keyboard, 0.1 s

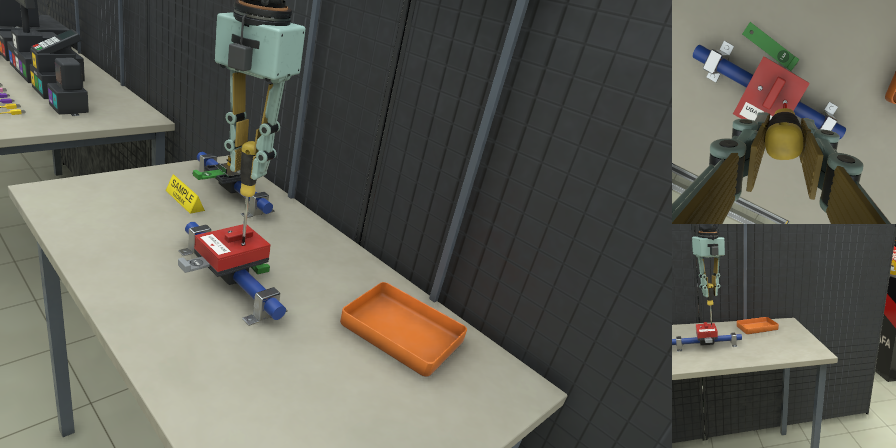R -96 378 904, 0 100 0, 88 0 -47, 32. Base. Camera 651, 7 47 88, 99 -16 0

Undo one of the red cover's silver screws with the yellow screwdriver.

> e9 x32
